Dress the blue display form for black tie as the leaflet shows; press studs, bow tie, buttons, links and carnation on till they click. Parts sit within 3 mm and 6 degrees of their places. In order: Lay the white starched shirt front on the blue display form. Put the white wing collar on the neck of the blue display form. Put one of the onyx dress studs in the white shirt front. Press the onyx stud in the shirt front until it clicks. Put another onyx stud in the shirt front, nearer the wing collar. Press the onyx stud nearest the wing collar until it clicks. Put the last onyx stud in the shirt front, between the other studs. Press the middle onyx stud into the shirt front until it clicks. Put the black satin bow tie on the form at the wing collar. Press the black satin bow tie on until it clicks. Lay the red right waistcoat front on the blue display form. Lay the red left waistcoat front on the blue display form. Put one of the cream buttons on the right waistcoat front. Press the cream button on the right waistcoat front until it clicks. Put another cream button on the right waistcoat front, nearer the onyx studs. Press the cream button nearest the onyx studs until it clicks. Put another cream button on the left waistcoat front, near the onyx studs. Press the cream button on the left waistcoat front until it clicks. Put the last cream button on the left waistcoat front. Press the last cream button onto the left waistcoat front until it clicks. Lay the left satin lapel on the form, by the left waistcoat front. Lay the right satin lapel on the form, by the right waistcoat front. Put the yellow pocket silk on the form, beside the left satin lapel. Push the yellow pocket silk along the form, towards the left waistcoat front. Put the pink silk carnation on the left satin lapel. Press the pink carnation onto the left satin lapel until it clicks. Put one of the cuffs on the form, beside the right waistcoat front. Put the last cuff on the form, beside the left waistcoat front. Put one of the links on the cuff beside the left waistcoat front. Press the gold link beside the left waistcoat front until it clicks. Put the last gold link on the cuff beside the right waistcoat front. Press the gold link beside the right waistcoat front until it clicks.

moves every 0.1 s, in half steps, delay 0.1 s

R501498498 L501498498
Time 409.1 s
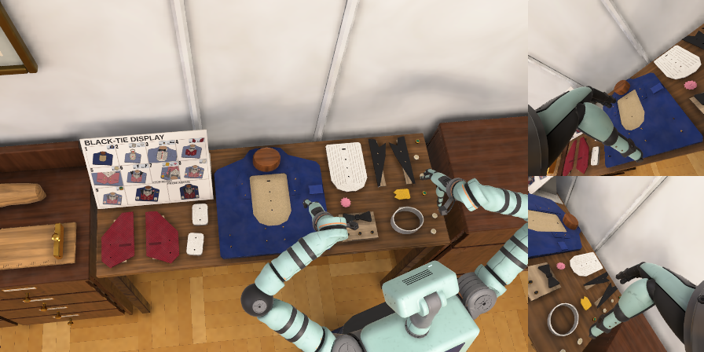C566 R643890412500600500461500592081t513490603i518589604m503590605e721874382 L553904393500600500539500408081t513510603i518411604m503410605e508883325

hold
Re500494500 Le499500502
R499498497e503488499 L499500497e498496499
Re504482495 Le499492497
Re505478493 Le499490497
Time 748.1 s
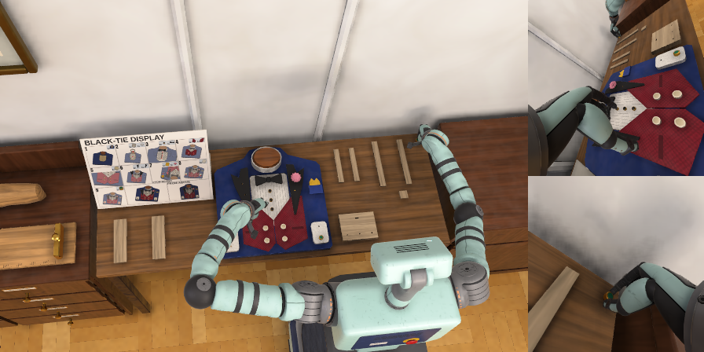C566 R665968498500600503515497599004t513528605i513552606m505537557e683923402 L509939410500600500436500423044t513499604i513422605m505464562e469871328

R456482444500476500500
R445484435500472502500t500506498i500494498
R438482428500470500500t500507498i500493498
R434482426500468500500i501493498m500500499
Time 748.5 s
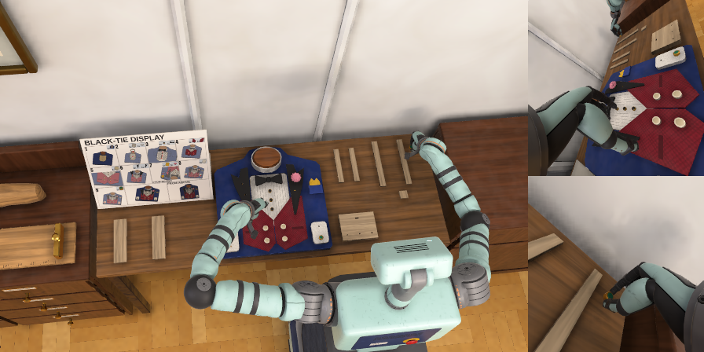C566 R657965489500600503501497600004t513528605i513552606m505537557e690928396 L509939410500600500436500423044t513499604i513422605m505464562e469871328

R434482426498466502500t500508498i501492498m500500498
R436484426498466502500t501508498
R438484428498468502500
R441484434498470502500m500500499
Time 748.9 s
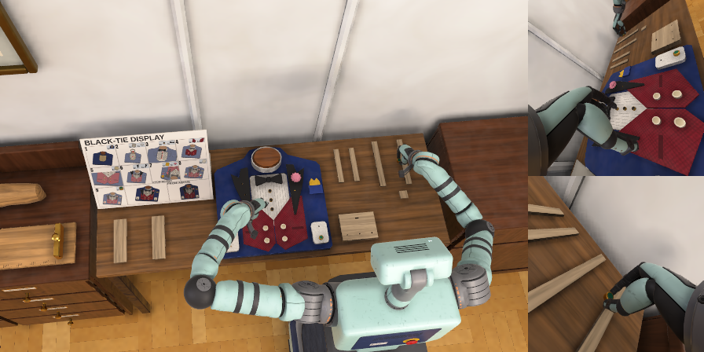C566 R641961471499600504474496596004t513528605i513552606m505537555e695932391 L509939409500600500436500423044t513499604i513422605m505464562e469871328

R447486439498472500500
R454486446500476500500
R459488453500478502500
R463488457498480502500
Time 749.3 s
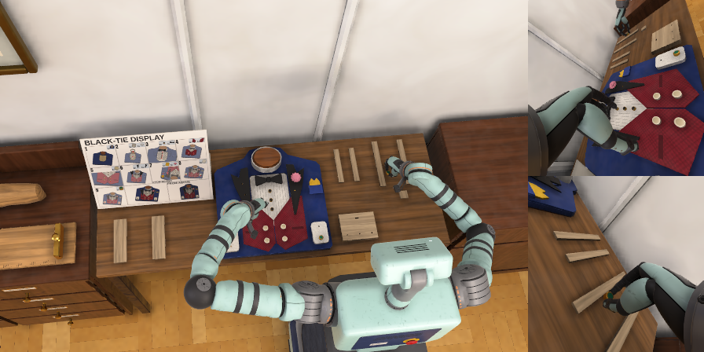C566 R630959458499600504455496589004t513528605i513552606m505537555e695933389 L509939410500600500436500423044t513499604i513422605m505464562e469871328

R470490464498484500500
R477492471500488500500
R481492478500490502500t500506498i501494498
R488494484t500505499i501495499m500500501
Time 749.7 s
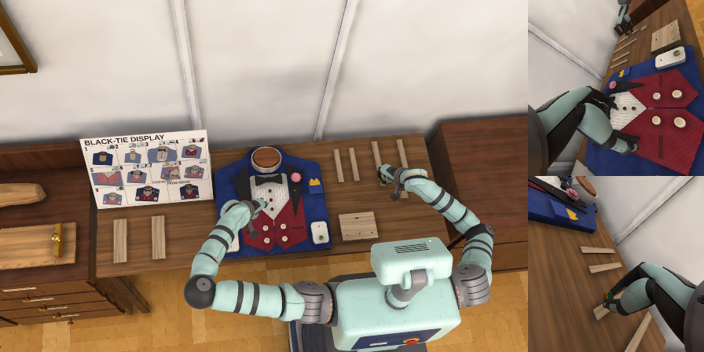C566 R622957450499600503444497583004t513528605i513552606m505537555e695934389 L509939410500600500436500423044t513499604i513422605m505464562e469871328

R497496492500498500500m500500502
R500496496500498500500
hold
hold
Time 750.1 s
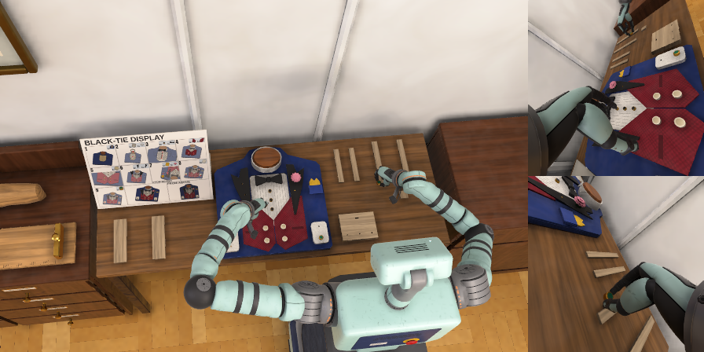C566 R620957448498600503441497581005t513528605i513552606m505537556e694934389 L509939409500600500436500423044t513499604i513422605m505464562e469871328

B500502500
R502498498 B500509500
B500520500
L492500497500498500500 B500531500
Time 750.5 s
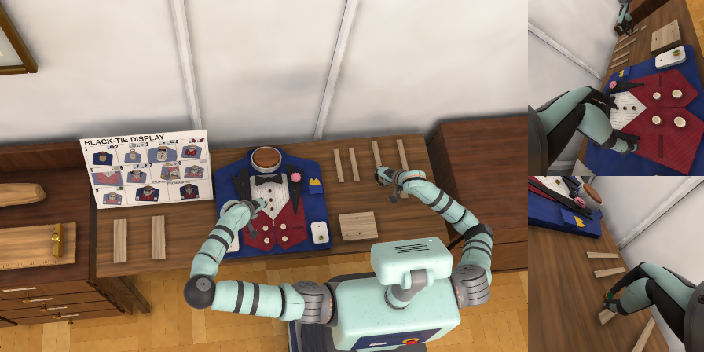C566 R620957448498600503441496581005t513528605i513552606m505537556e693934389 L508939409500600500436500423044t513499604i513422605m505464562e468871328

B500540500
B500548500
B500555500
B500560500
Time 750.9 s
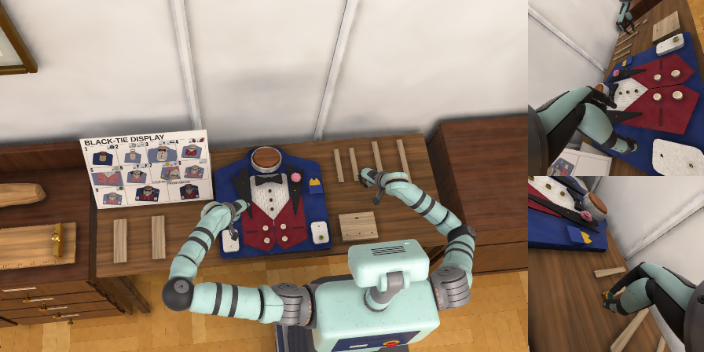C566 R602957446498600503441496581005t513528605i513552606m505537556e676934387 L490939408500600500437499422044t513499604i513422605m505464562e451871326

B500564500
B500566500
B500566500
B500565500
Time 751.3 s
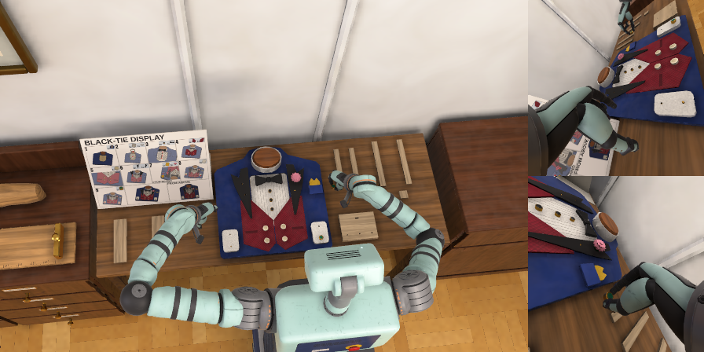C566 R578957444498600503441496581005t513528605i513552606m505537556e648934384 L466939405500600500437499422044t513499604i513422605m505464562e423871323

B500561500
B500556500
L508494497 B500550500
B500541500
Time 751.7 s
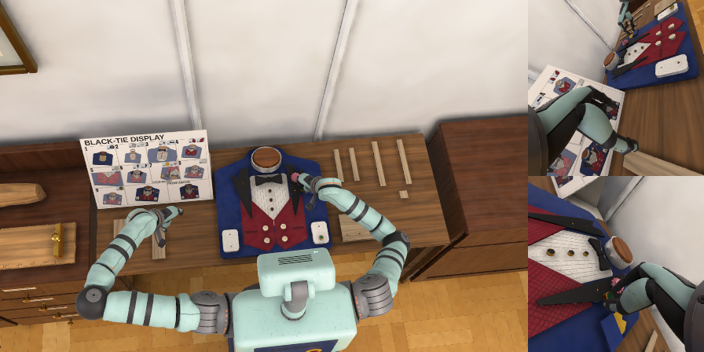C566 R547956440498600503441497581005t513528605i513552606m505537556e622934381 L435940402500600500437500422044t513499604i513422605m505464562e396871320

B500532500
B500523500
B500512500
hold
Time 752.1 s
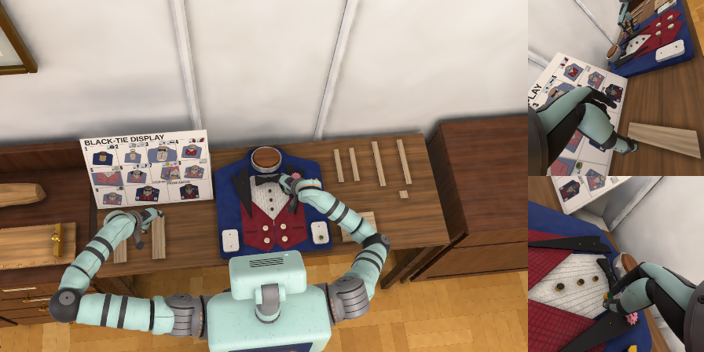C566 R532956439498600503441497581005t513528605i513552606m505537556e607934379 L420939400500600500437500422044t513499604i513422605m505464562e381871319

hold
hold
hold
hold
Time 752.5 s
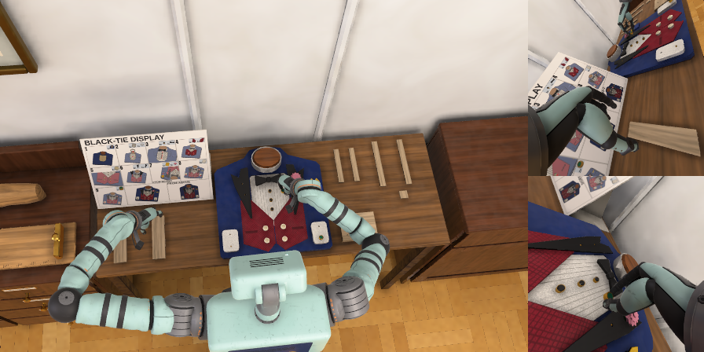C566 R533957439498600503441496581005t513528605i513552606m505537556e606934379 L421939400500600500437499422044t513499604i513422605m505464562e380871319

hold
hold
hold
hold
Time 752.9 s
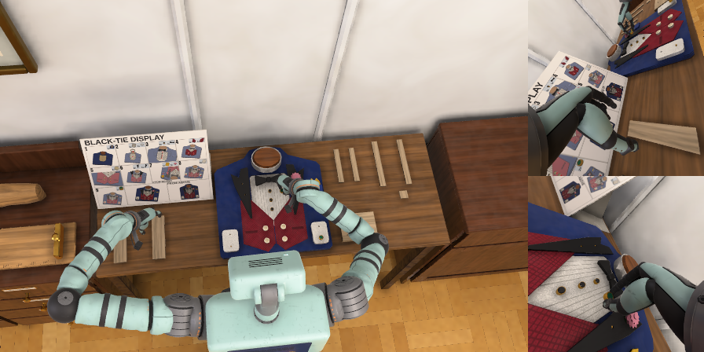C566 R532957439498600503441497581005t513528605i513552606m505537556e606934380 L420939400500600500437500422044t513499604i513422605m505464562e381871319

R493498487500496500500
R481498476500490500500
R470498466500484500500
R463498455500480500500
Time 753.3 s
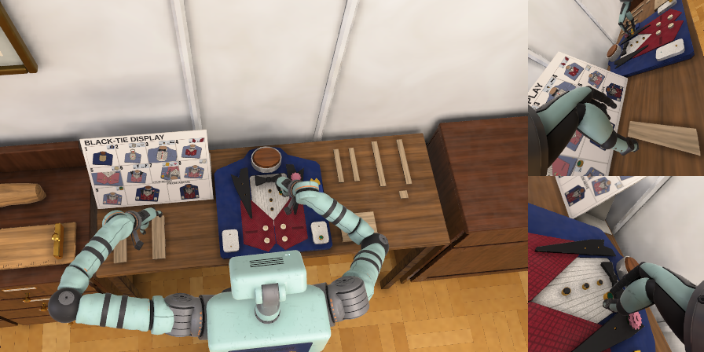C566 R530957437498600503438497579005t513528605i513552606m505537556e605934380 L420939400500600500437500422044t513499604i513422605m505464562e381871319

R453498442500476500500
R444498433500470500500
R436500426500466500500
R431500421500466502500
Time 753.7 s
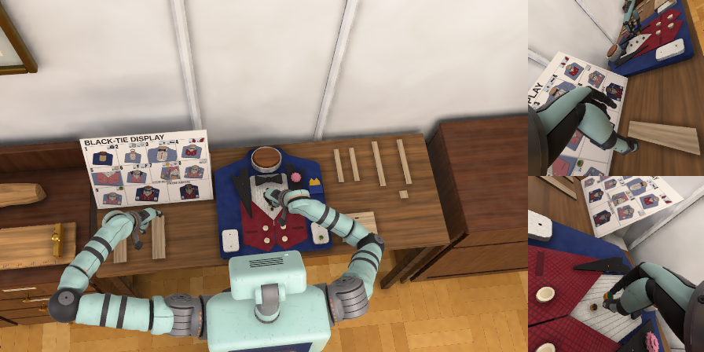C566 R521957427498600503427497568005t513528605i513552606m505537556e602936380 L420939400500600500437500422044t513499604i513422605m505464562e381871319

R431500421500466502500t501506499i501493498
R435500424498466500500t501506498
R440498428498468500500t501507498i501492497e455512507
R447498435500472502500t501508498i501492497m500500499
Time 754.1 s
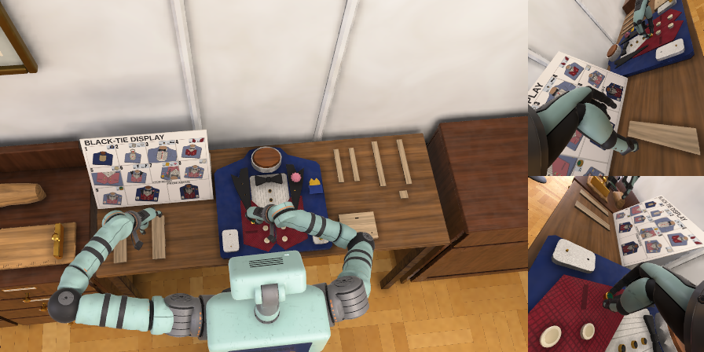C566 R504958408498600502410497544004t513527605i513552606m505537556e594938382 L420939400500600500437500422044t513499604i513422605m505464562e381871319

R453498442500474502500t501507498i501493498
R458498451500478500500t500505499i500495499
R465498457500482500500
R472498464500484500500m500500501
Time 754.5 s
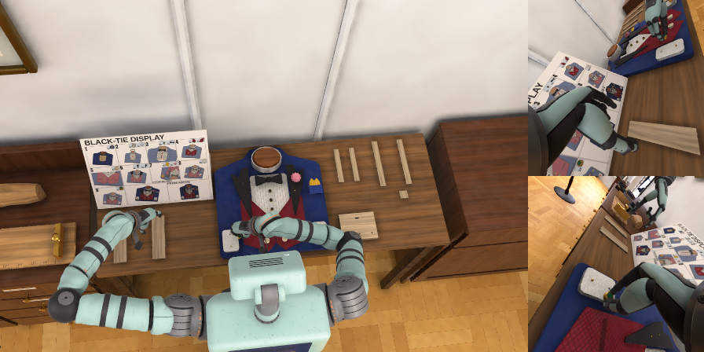C566 R492958395497600502403497526004t514527605i513551606m505537556e585940383 L420939400500600500437500422044t513499604i513422605m505464562e381871319

R479498471500488502500
R486498480500492502500
R492498487498494500500
hold
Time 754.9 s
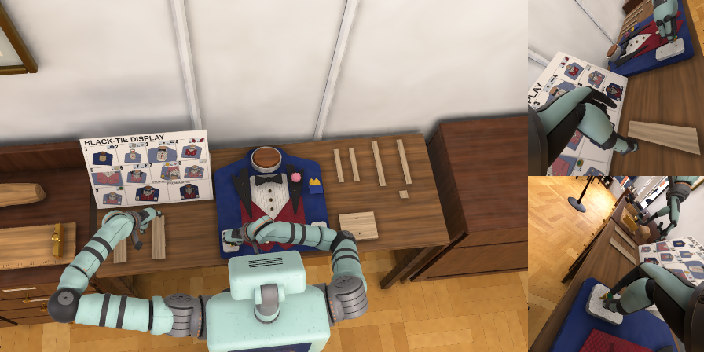C566 R487958389497600502401496517005t513527605i513552606m506537556e580941383 L420939400500600500437500422044t513499604i513422605m505464562e381871319

hold
R502496498
hold
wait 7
R502506502496500502500
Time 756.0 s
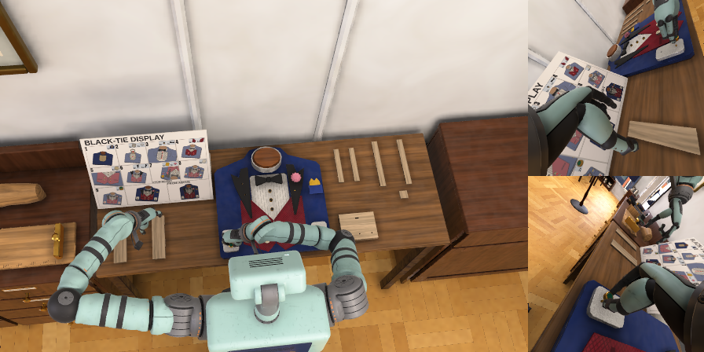C566 R486958388497600501401497515005t513527605i513552606m506537556e579940384 L420939400500600500437500422044t513499604i513422605m505464562e381871319

R501514506492500503500
R502514504
R502510500
R502506498
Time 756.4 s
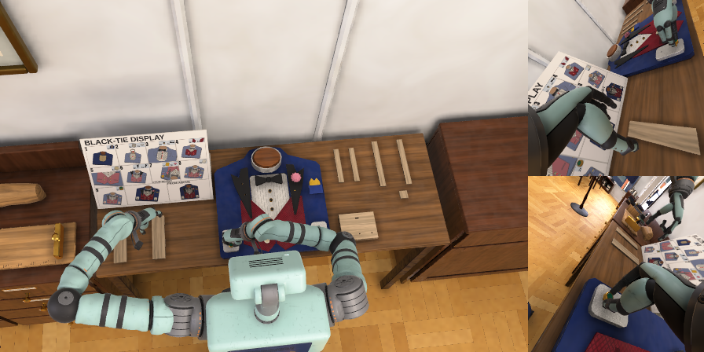C566 R486961389496600497401496516005t513527605i513552606m506537556e580941383 L420939400500600500437500422044t513499604i513422605m505464562e381871319

R502504498
R502504498
hold
hold
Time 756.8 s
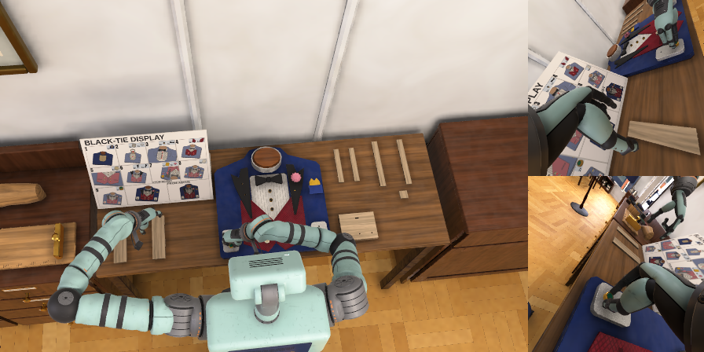C566 R486963389496600497401496516005t513527605i513552606m506537556e581942382 L420939400500600500437500422044t513499604i513422605m505464562e381871319

hold
R500498498
hold
hold
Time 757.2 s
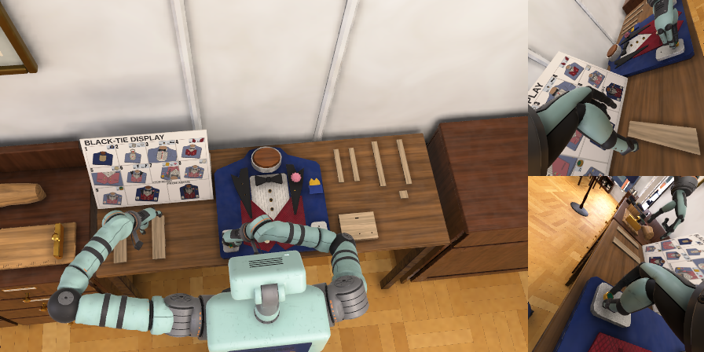C566 R486963389496600497401496516005t513527605i513552606m506537556e580942382 L420939400500600500437500422044t513499604i513422605m505464562e381871319

hold
Rt500503499i500497499
Rt501500500i500499500
Rt500499500i500501500
Rt500498500i500502500
Rt500498500i500503500
Rt500497500i500503500
Rt500494500i500505500m500500502
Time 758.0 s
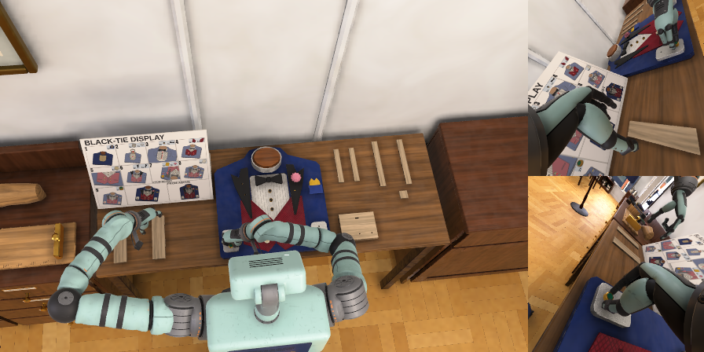C566 R486963389496600497401496516008t513525605i513554606m506537557e580942382 L420939400500600500437500422044t513499604i513422605m505464562e381871319

Rt500496499
hold
Rm500500502
hold
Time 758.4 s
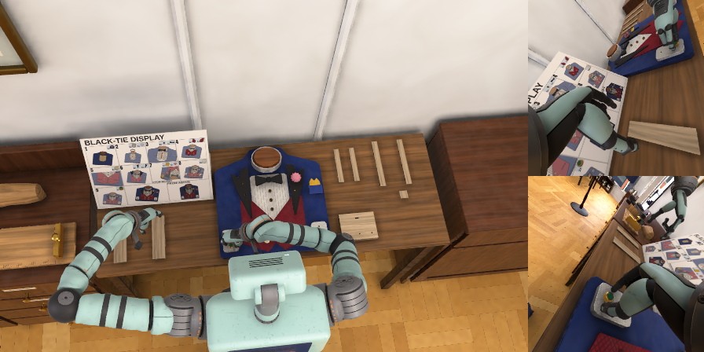C566 R486963389496600497401496516014t513521605i513558606m506537558e580942382 L420939400500600500437500422044t513499604i513422605m505464562e381871319

Rm500500502
R502494498m500500502
R502490498
R502486498
R502484498m500500501
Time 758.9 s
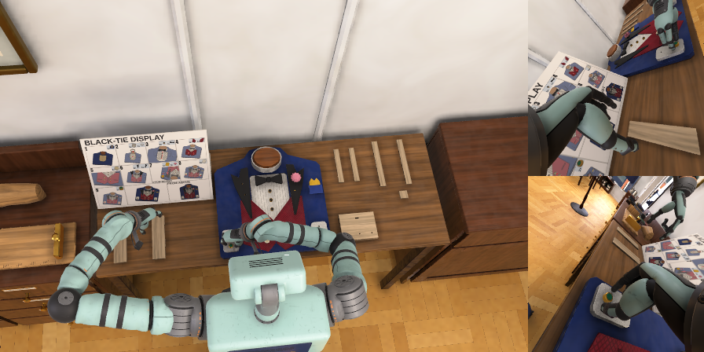C566 R486962389496600497401496516015t513521604i513559606m506537561e580942382 L420939400500600500437500422044t513499604i513422605m505464562e381871319

R496486500
R486490500e479500504
R480494500
R480496500
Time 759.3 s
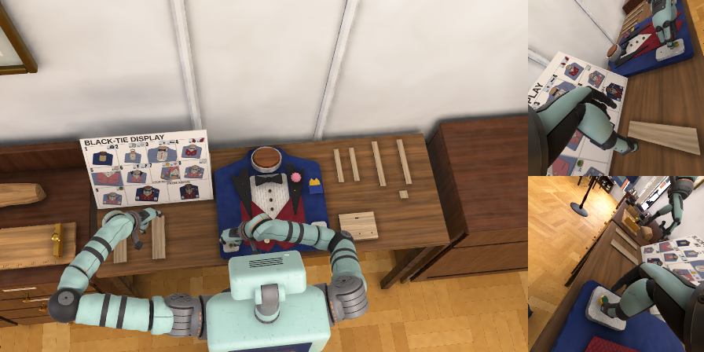C566 R484960390496600497401496516015t513521604i513559606m506537562e578941383 L420939400500600500437500422044t513499604i513422605m505464562e381871319

R486500500
R496506498
R502510498
R504510498
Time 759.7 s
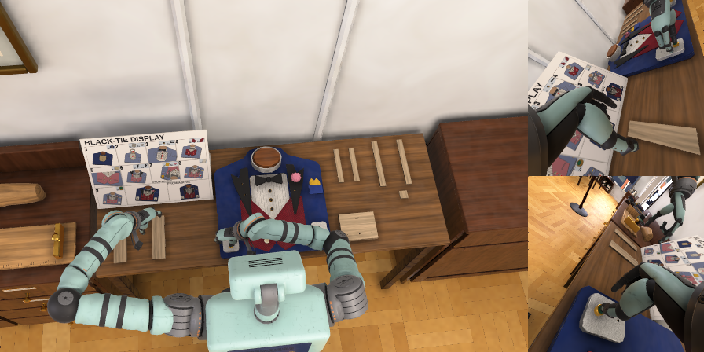C566 R481961390496600497401496515015t513521604i513559606m506537562e575941383 L420939400500600500437500422044t513499604i513422605m505464562e381871319

R502512498t499500501
R502516500
R502516500
R502518500
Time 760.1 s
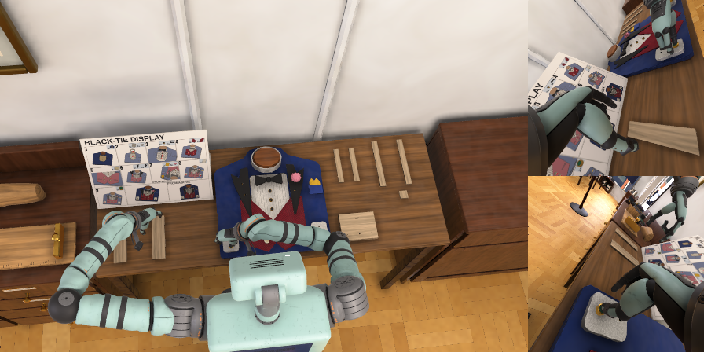C566 R481961390496600497401496515014t513521604i513559606m506537562e575941383 L420939400500600500437500422044t513499604i513422605m505464562e381871319

R500520500
Rt499498501
hold
hold
R502504500
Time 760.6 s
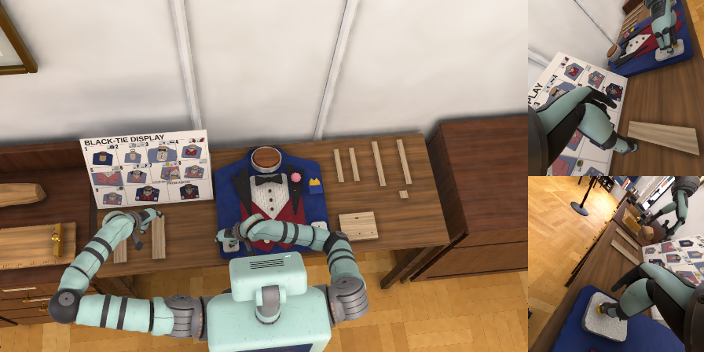C566 R481961389497600497401497515014t513521604i513559606m506537562e575941384 L420939400500600500437500422044t513499604i513422605m505464562e380871319

R504490500t499498501
R518474504
R537462507500504502500
R561468511500506500500t501500500e550490502
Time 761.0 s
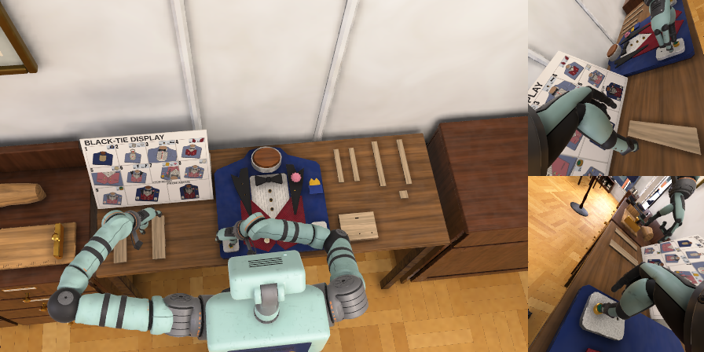C566 R482959390496600497401497516015t512520605i513559606m506537562e576940385 L420940400500600499437500422044t513499604i513422605m505464562e381871319

R580478518502506500500t501501499
R592482521502508500500
R598484524500510498500
R598482526500508498500e587478480
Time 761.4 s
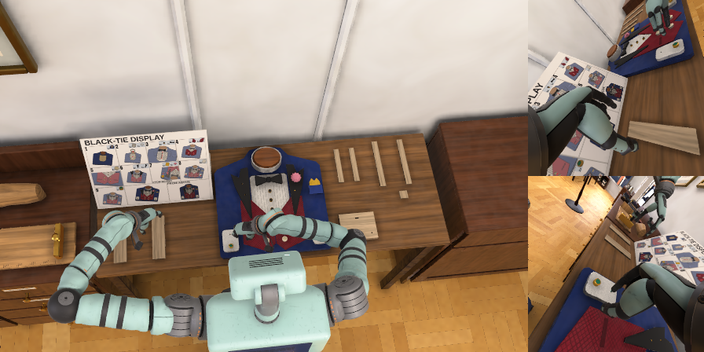C566 R498954394496600498402496521015t513521604i513559606m506537562e591938384 L420939400500600500437500422044t513499604i513422605m505464562e381871319

R598482524500508498500e584478474
R600482524498510498500e584472468
R600484524498510498500e583468464
R600482524500508496500e577464461
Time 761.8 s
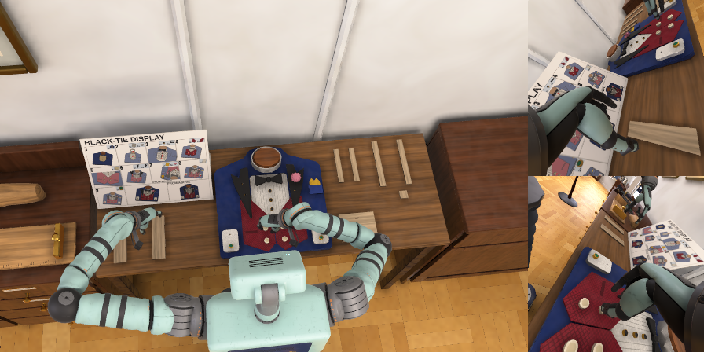C566 R520950400496600498404497528014t513521604i513559606m506537562e610932378 L420939400500600500437500422044t513499604i513422605m505464562e381871319

R600482524500508496500e574464457
R600482526500510498500
R600484526500510498500
R600484524500508498500
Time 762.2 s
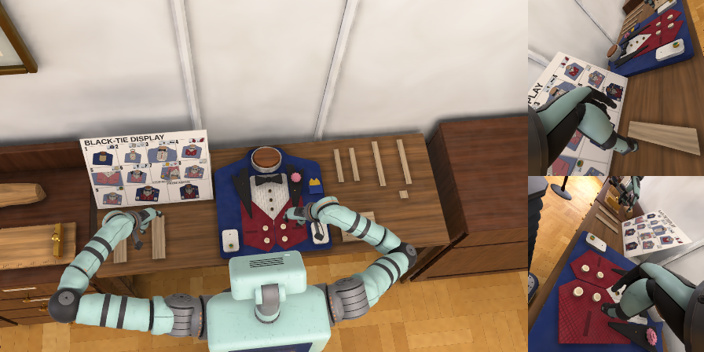C566 R539947405497600499406498533014t513521604i513559606m506537562e627924368 L420939400500600500437500422044t513499604i513422605m505464562e381871319

R598482524500508498500e546464449
R592482523500510498500e536470454
R586484522500508498500e529472459
R578486520500508498500e522474466
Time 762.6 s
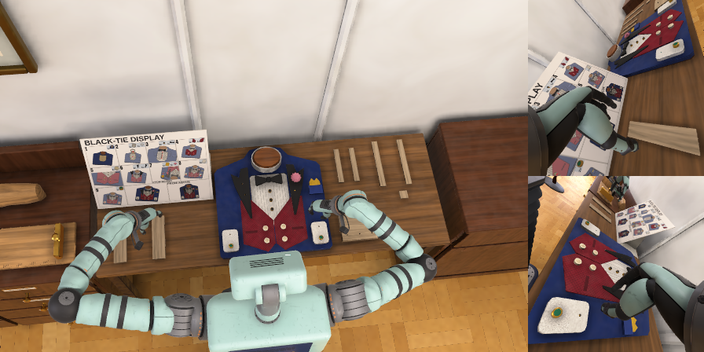C566 R563943411498600499409499540014t513521604i513559606m506537562e638916356 L420939400500600500437500422044t513499604i513422605m505464562e381871319

R571488517500508496500e517478472
R563488516500506496500
R555488513500504498500
R547492510500504498500
